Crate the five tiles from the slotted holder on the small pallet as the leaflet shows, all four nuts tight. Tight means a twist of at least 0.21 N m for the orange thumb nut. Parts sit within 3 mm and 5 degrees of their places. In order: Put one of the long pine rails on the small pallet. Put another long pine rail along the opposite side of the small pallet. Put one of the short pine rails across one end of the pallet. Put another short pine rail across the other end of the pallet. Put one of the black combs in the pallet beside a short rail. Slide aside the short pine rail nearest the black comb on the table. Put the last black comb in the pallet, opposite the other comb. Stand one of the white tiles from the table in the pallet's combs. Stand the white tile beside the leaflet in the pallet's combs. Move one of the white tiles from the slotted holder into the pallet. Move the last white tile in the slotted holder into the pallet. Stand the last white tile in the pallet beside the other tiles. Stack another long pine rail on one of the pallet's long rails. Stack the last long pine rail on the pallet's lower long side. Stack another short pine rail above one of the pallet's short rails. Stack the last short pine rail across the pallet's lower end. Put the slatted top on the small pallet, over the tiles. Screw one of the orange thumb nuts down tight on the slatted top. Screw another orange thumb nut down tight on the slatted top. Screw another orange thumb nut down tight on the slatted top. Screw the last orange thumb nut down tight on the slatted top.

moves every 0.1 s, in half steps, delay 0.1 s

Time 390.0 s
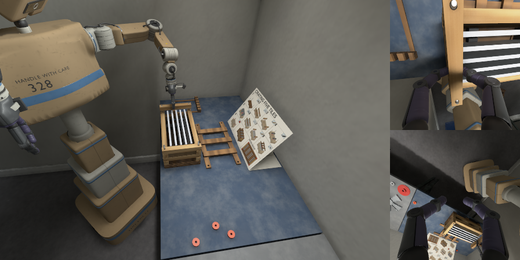C542 R391589336500600500437500578032t500475646i500524646e337517329 L471662487504599483516483403020t500518645i500482645e443566539

hold
L496502500t500479491i500534482
L496508500t500485494i500527488
L496512500t500488496i500522491
L496510500t500491497i500518493
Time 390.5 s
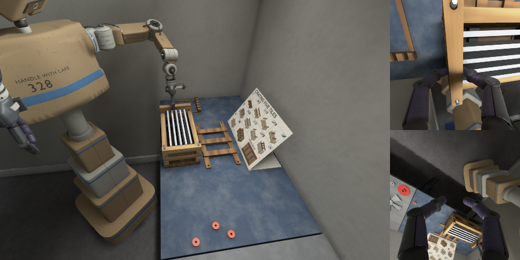C542 R391589336500600500437500578032t500475646i500524646e337517329 L471664487504599483516483403020t500519645i500482645e443567539

L496506500t500492498i500515494
Lt500494498i500511496
Lt500498499i500504499
Lt500501500i500499500
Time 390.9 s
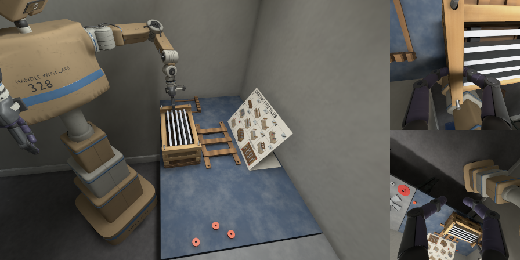C542 R391589336500600500437500578032t500475646i500524646e337517329 L471665487504599483516483403022t500520645i500482645e444567538

Lt500502500i500497500
Li500498500
hold
hold
